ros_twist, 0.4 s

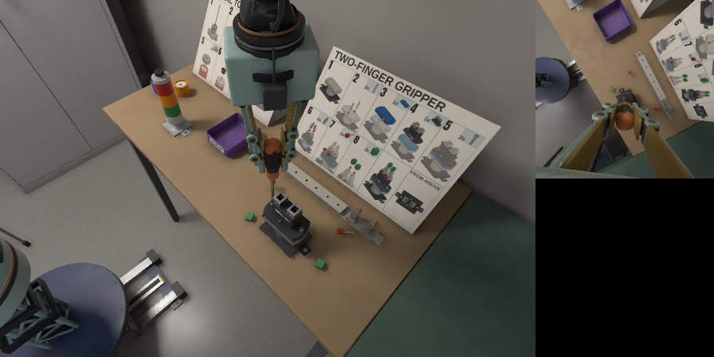R 689 -451 246, 1 -1 -100, 79 -61 1, 31. Base. Camera 428 -722 687, 40 44 -80, 73 -69 -1

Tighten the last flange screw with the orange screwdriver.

twist: {linear: {x: -0.005, y: 0.001, z: -0.004}, angular: {x: 0.02, y: -0.01, z: 1.50}}
gripper: {position: 0.000}
cmd_vel: {linear: {x: 0.000, y: 0.000}, angular: {z: 0.000}}
